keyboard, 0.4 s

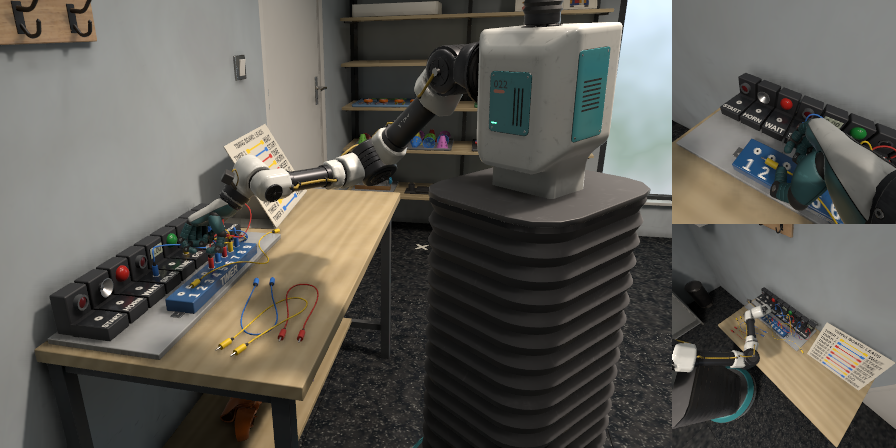R -320 475 1125, -7 91 -42, -98 1 17, 11, tips 18 28 106, 18 66 108, 6 44 74, -10 40 66, -22 39 59. Base. Camera 1307, -1 34 94, 100 3 0

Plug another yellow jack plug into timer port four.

> a7 f9 w13 e7
